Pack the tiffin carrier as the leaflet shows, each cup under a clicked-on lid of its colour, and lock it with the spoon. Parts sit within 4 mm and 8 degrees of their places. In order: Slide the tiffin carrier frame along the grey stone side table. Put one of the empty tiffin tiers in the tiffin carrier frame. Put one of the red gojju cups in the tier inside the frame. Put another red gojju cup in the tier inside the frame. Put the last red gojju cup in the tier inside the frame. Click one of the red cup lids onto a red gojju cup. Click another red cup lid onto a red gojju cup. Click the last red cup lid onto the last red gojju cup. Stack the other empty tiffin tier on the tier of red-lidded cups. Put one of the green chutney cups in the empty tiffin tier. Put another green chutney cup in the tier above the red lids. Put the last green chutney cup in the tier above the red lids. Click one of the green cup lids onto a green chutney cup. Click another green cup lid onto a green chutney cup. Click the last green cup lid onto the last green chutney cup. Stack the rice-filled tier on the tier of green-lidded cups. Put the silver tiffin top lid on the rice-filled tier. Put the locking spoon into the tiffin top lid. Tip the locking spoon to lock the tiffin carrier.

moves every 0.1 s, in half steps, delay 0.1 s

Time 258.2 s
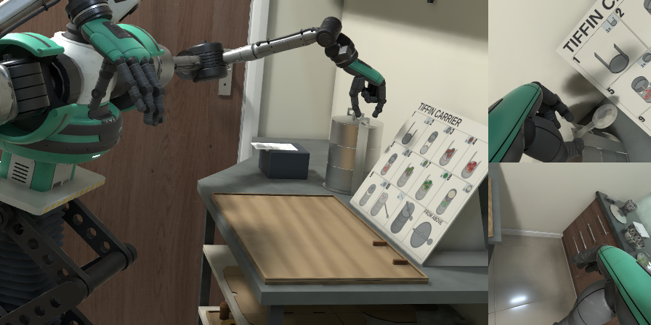C513 R458556557500600500589500455096t515488623i521606624m504606625r487607622l472604602e376559535 L581582741505599514401507491014t515474624i515432626m507457574r490460566l479461559e480561768

L499528503
L500524500
L500516500
hold
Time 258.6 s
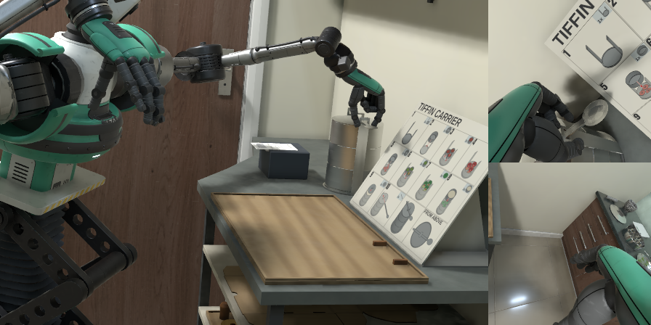C513 R458556557500600500589500455096t515488623i521606624m504606625r487607622l472604602e376559535 L581588741505599514401507491014t515474624i515432626m507457574r490460566l479461559e479562768

hold
Lt500498500i500504500
Lt500495500i500506500
Li500506500
Lt500495500i501506500
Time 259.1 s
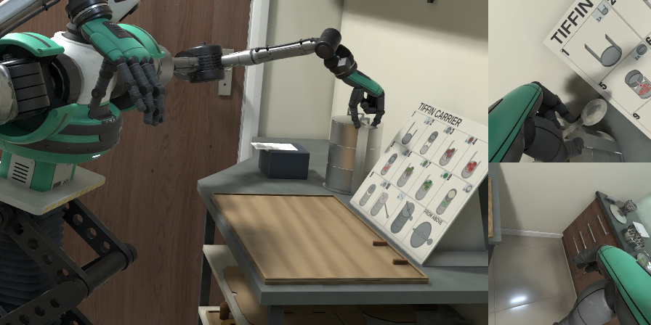C513 R458556557500600500589500454096t515488623i521606624m504606625r487607622l472604602e376559535 L581588741505599514401507491011t515472624i515435626m507457574r490460566l479461559e479562769

Lt500496500i501506500
Lt500496500i501506500
Lt500496500i501506500
Lt500495500i501507500
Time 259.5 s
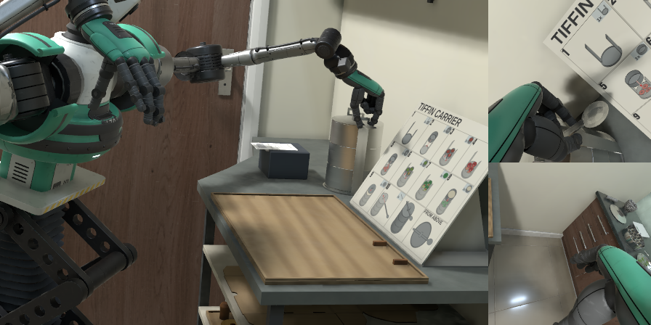C513 R458556557500600500589500455096t515488623i521606624m504606625r487607622l472604602e376559535 L581588741505599514401507491002t515466624i516442626m507457574r490460566l479461559e479562769

Lt500498499i500504498
Lt501493498i501508497m500500499r500499498l500500499
Lt501489496i501511495m500500497r500500497l500500497
Li501509496r500500497l501500497
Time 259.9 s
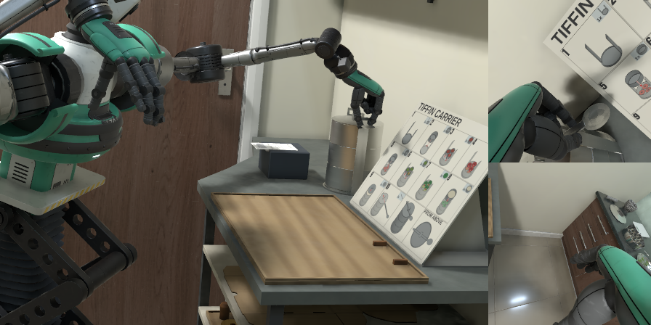C513 R458556557500600500589500455096t515488623i521606624m504606625r487607622l472604602e376559535 L581588741505599514401507491000t515466625i516445626m507456574r490460566l479461559e479562769

Li501507498m500500497r500500497
Lt500491497m500500497r500500497l501499498
Lm500500497l500500498
Lm500500497r500500497l500500498
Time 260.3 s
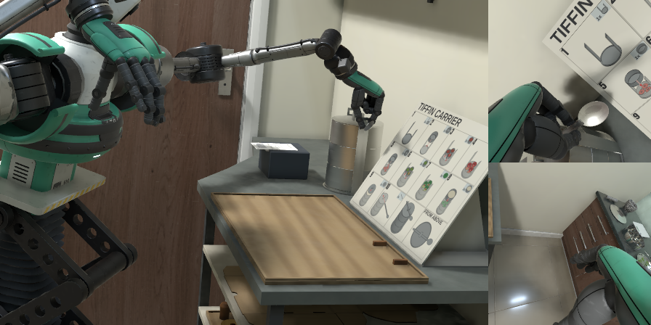C513 R459556557500600500589500454096t515488623i521606624m504606625r487607622l472604602e376559535 L581589741505599514401506491000t516462624i517448625m507456570r490460562l479460556e479562769

Li501507497m500500497l500500498
L497494499
L497492499t501491497m500500497r500499498l500499498
hold
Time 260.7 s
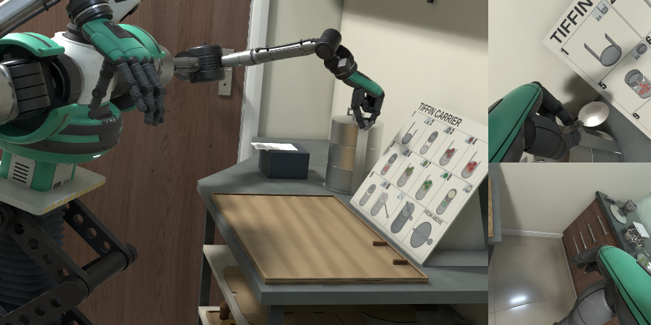C513 R459556557500600500589500455096t515488623i521606624m504606625r487607622l472604602e376559535 L581588741505599514401506491000t515462624i517448625m507456566r490460559l479460553e479562769

hold
Lt500495499i500504499
Lt500499500i500501500m500500501r500500501l500500501
Lt500501500i500499500
Lt500501499i500499499
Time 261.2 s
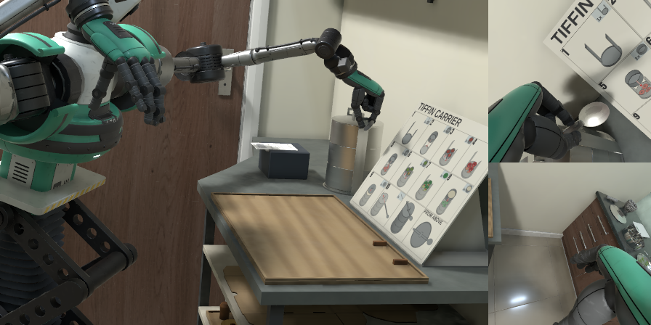C513 R459556557500600500589500455096t515488623i521606624m504606625r487607622l472604602e376559535 L581588741505599514401507491000t515463624i516447625m507456564r490459558l478459552e479562769

Lt500502499i500499499
Lt500502500i500499500
Lt500508500i499491500m500500502r500500502l501501502
Lt500506501i499489500m500500505l501502503
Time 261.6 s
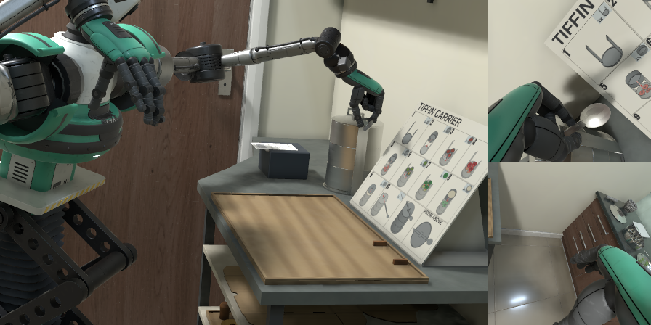C513 R458556557500600500589500455096t515488623i521606624m504606625r487607622l472604602e376559535 L581588741505599514401507491001t515466624i516444625m507456565r490459559l478459553e479562769

Li499491500m500500504l500501502
Li499497500r500500502l500500502
L500498500m499500502l500500502
L502494499r500500502
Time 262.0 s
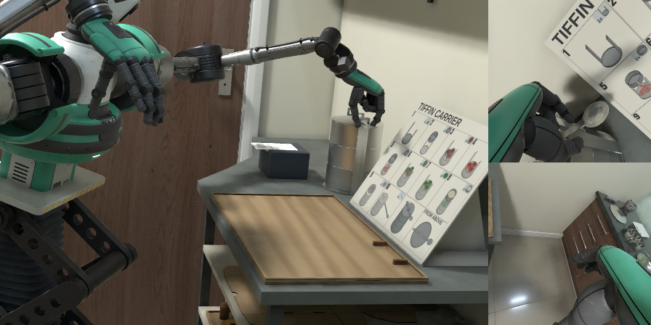C513 R458556557500600500589500455096t515488623i521606624m504606625r487607622l472604602e376559535 L581588741505599514401507491011t515472625i515435625m507456569r490459561l478460556e479562769

L503494496m500500502r500500502l500500502
Lm500500502r500500502
Lm500500502r500500502l500500502
L500498500m500500502r500500502
